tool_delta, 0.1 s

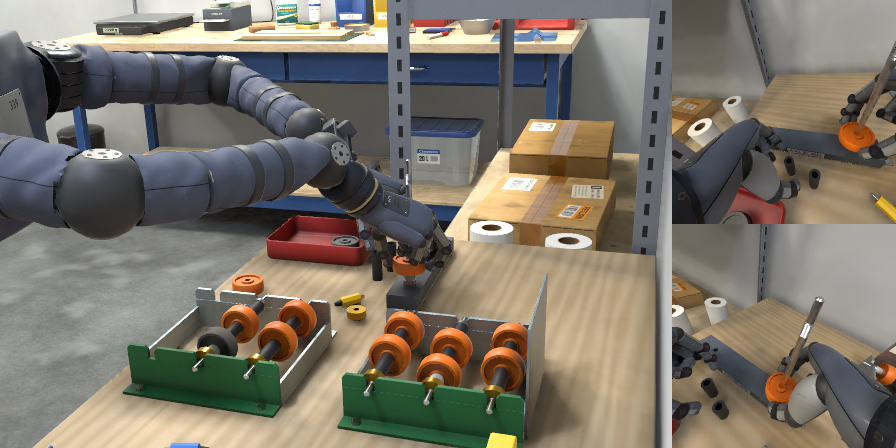R 86 459 1141, 5 92 39, 99 -1 -12, 44, tips 15 16 124, 24 75 126, 6 76 125, -10 43 56, -22 42 51. L 65 476 1260, 10 89 -44, -98 0 -22, 31, tips 14 -15 124, 15 -78 126, 6 -44 74, -10 -40 66, -21 -39 59. Base. Camera 523, -1 33 94, 100 4 0

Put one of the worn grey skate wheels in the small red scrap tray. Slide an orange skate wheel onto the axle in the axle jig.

R483499489500500500509t500495500i500507500m500507500r500500501l501499500 L497500506500500500494t500496500i500505500m500500500r500500500l501500499 B500500500
